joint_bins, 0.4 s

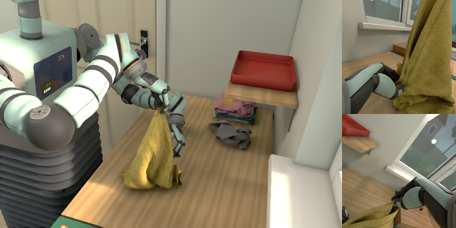R joints 89 44 -54 118 102 -139 154, 506 -65 321, 19 12 -98, 93 -34 14, 0, tips 12 36 105, 18 40 105, 3 40 106. L joints 34 19 -19 92 89 -79 41, 490 17 86, -38 -64 -67, -88 47 5, 0, tips 14 -36 102, 18 -48 104, 3 -46 103. Torso joints 228. Base. Camera 726 -720 723, -25 82 -52, 95 30 2

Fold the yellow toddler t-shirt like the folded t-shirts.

134 131 122 130 132 130 133 0 128 128 128 128 128 128 128 128 128 136 130 126 124 133 122 126 0 128 126 127 128 128 128 129 130 128 129 128 128 128
